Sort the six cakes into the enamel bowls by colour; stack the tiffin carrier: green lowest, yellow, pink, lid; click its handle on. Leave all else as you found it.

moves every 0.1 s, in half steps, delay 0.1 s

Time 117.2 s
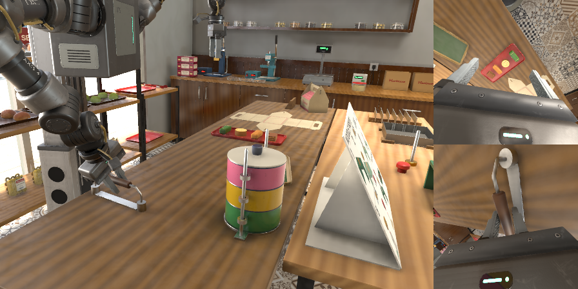C518 R436598449524587543458550424020e400491380 L498516601500600500478500598110e466424651

hold
hold
hold
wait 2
R500462500
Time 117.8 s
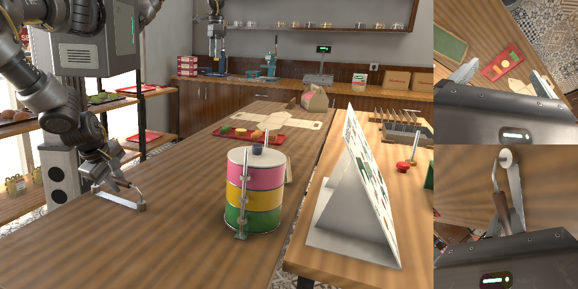C518 R436598449524587544458550424019e400491380 L498516601500600500478500598110e466424651

R503426497500502500500e417468504 Le500502500
R511404485501510499500e405456507
R516410471500518500500e421454511 Le500500500
R534416449500528500500
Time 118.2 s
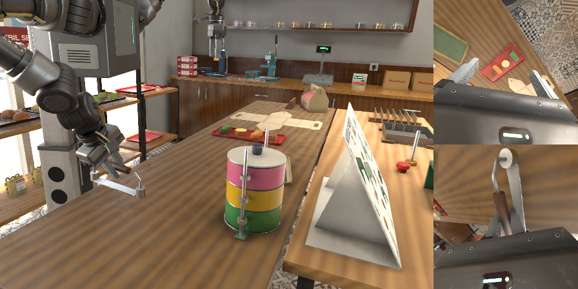C518 R437584447526587543455550426019e388486381 L497516601500600500478500598110e466424651

R547424432500536500500
R560432424500542500500
R571436424500544500500
R581436439499542499500
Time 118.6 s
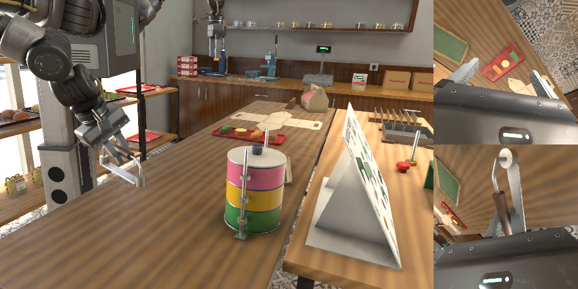C518 R447570434535587535438550440019e375479384 L498516601500600500478500598110e466424651

R588434456499542499500
R595432474499542499500
R599432485500542500500
R600434495500542500500
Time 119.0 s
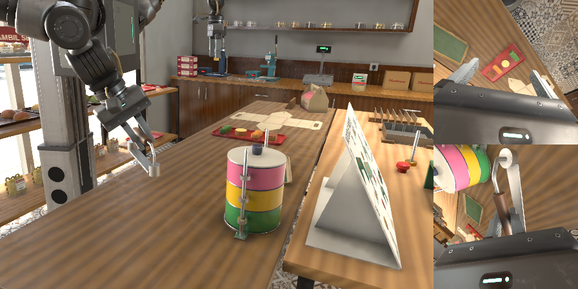C518 R464557426544587523423550459019e379478383 L497516601500600500478500598110e466424651

R602436499500544500500
R605442502500544500500
R606450503500542500500
R611458505499542499500e650510512 Le499500501
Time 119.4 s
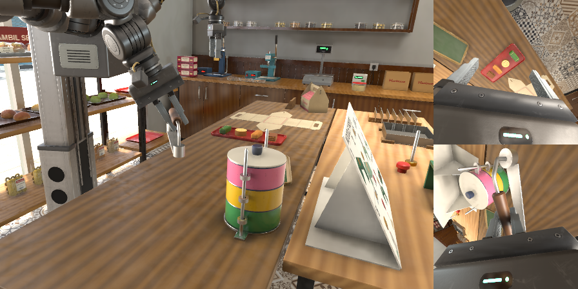C518 R484545426548587510415549483019e400482380 L497516601500600500478500598110e466424651

R613466505500542500500e648500523
R615476503499542499500e643484535 Le500500500
R615484506500542500500e635468543
R611492505499542499500e625458551
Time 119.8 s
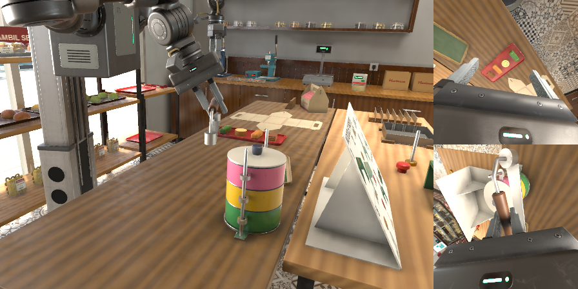C518 R506539426550587496414550508019e429483384 L498516601500600500478500598110e466424651

R603496504500540500500e608448554
R591500503500534500500e591446555
R574500500499528499500e570452549
R544498500499516499500
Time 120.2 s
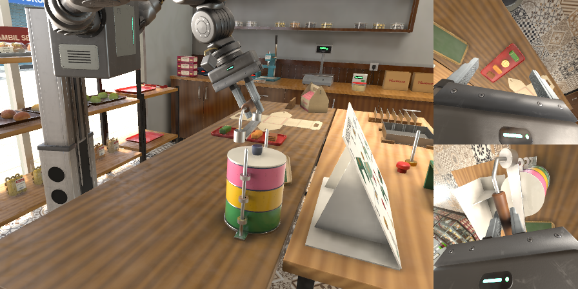C518 R524538427547587485418549527019e450474394 L498517601500600500478500598110e465424651

hold
hold
hold
hold
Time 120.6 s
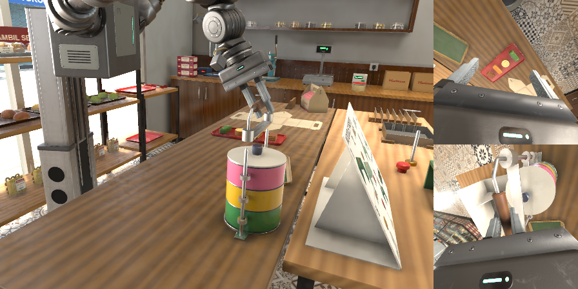C518 R530538427547587481420550533019e456470398 L498516601500600500478500598110e465424651

R500518500e501498501
R500536500e500498500
R499540499
R499530499
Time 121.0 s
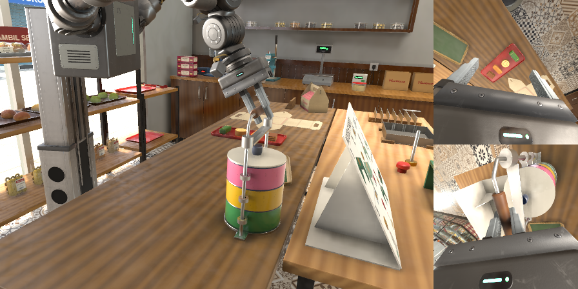C518 R530543427547587481420550533019e456470398 L498516601500600499478500598110e465424651

R499516499
hold
hold
hold
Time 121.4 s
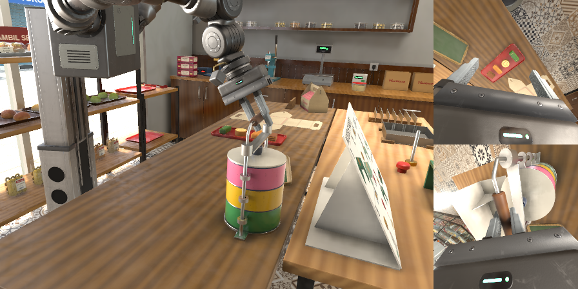C518 R529546427547587482420550533019e456472398 L498516601500600500478500598110e465424651

R499504501
R499510501
R500514500
R500512500
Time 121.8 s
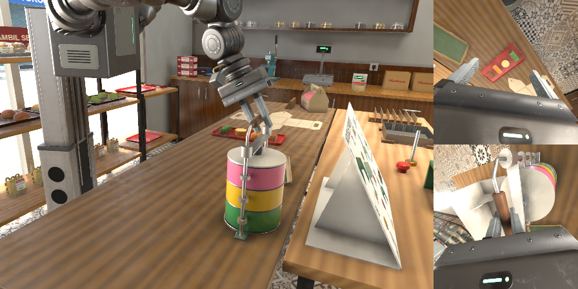C518 R529547427547586481420550533019e456472398 L498516601500600500478500598110e465424651

R499516499
R499520499
R499522499
R499524499
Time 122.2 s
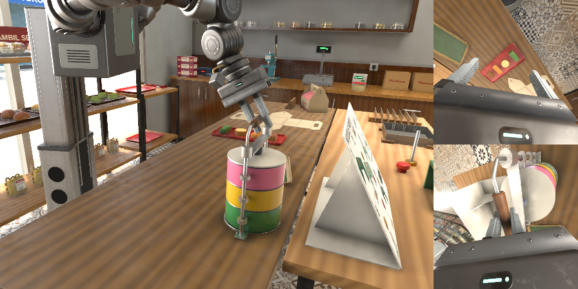C518 R529547427547586481420551533019e456473398 L497516601500600499478501598110e466424651

hold
hold
hold
R499514499
R499506499
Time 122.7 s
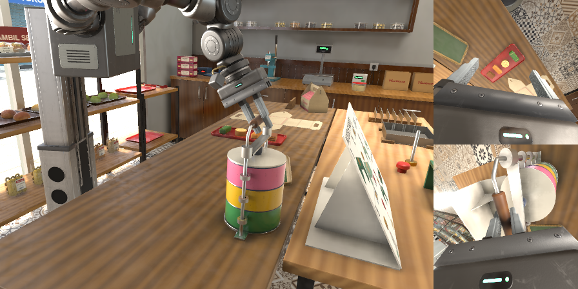C518 R530547427548586481421551533019e456473398 L497516601500600499478501598110e466424651

R499500499
R499496499
hold
hold
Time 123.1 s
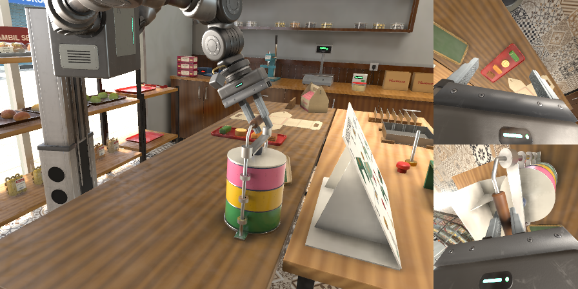C518 R529547427547586481420551533019e456473398 L498516601500600500478500598110e465424651

R499498501500500500500
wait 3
R497498500500500500521
hold
hold
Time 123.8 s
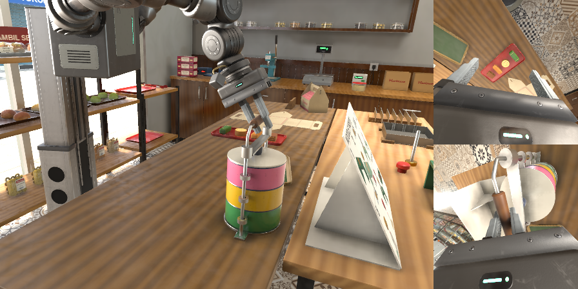C518 R529547427547586481420550533019e456473398 L498516601500600500478500598110e465424651

R500500500
R500498500500500500540
R490472505499500501540e494476500
R478436509499500501540e489442503
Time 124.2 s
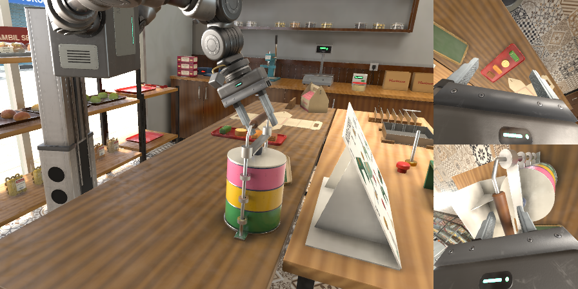C518 R529547427547586481420551533055e456473398 L497516601500600500478500598110e465424651

R473404511500500500540e480414506
R473390511500500500530e473402511
R482396508e475410515
R490408505e477422516
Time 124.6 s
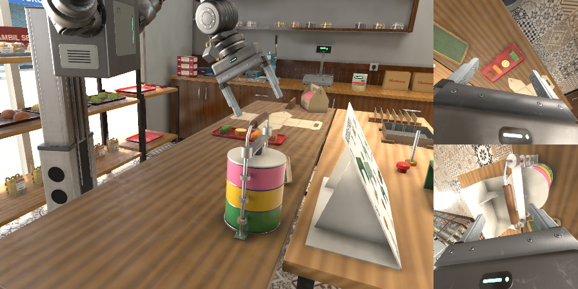C518 R525531428547586481420551533102e452459399 L498516601500600500478500598110e465424651

R496430502
R500446500e488460510
R500468500e492472509
Re497486506
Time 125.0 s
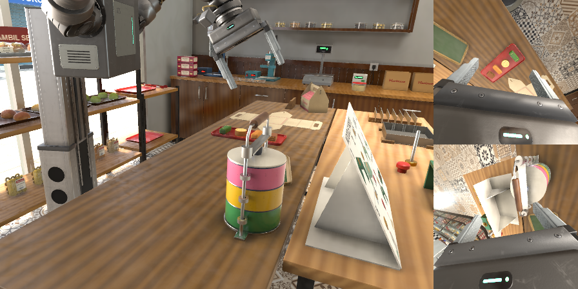C518 R523516429547586481420550533110e448447401 L498516601500600500478500598110e465424651

hold
hold
R501500499
hold
